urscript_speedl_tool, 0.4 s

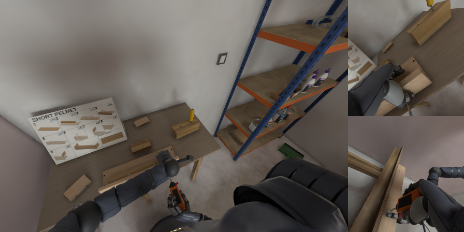R 7 737 150, -40 -3 92, -89 -24 -39, 35, tips 4 20 123, 21 68 125, 5 73 125, -12 76 121, -27 69 109. L -38 720 312, -1 100 1, 37 1 -93, 52, tips 17 -22 124, 20 -90 125, 3 -90 126, -13 -90 122, -28 -88 108. Base. Camera 1602, 0 72 69, 100 0 0

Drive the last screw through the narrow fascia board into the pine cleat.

speedl(in_tool([0.000, 0.000, 0.000, 0.00, 0.00, 0.00]), a=5) # right
rq_move(201) # right
set_thumb([0.000, 0.000, 0.000]) # right
set_index([0.000, 0.000, 0.000]) # right
set_middle([0.000, 0.000, 0.000]) # right
set_ring([0.000, 0.000, 0.000]) # right
set_little([0.000, 0.000, 0.000]) # right
speedl(in_tool([0.000, 0.000, 0.000, 0.00, 0.00, 0.00]), a=5) # left
rq_move(156) # left
set_thumb([0.000, 0.000, 0.000]) # left
set_index([0.000, 0.000, 0.000]) # left
set_middle([0.000, 0.000, 0.000]) # left
set_ring([0.001, -0.004, 0.001]) # left
set_little([0.000, 0.000, 0.000]) # left
set_base([0.000, 0.000, 0.000])
